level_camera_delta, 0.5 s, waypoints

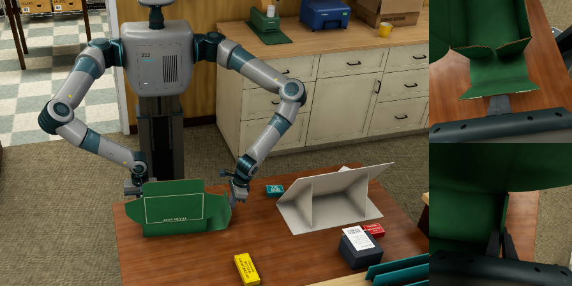R -266 1295 1333, 0 100 -1, -99 0 -14, 8. L 83 1321 1369, -27 96 -3, -15 -1 99, 0. Base. Camera 1339, 1 58 82, 100 -2 0

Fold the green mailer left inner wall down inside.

R502502501500500500496 L467461496496500524501 B500500500
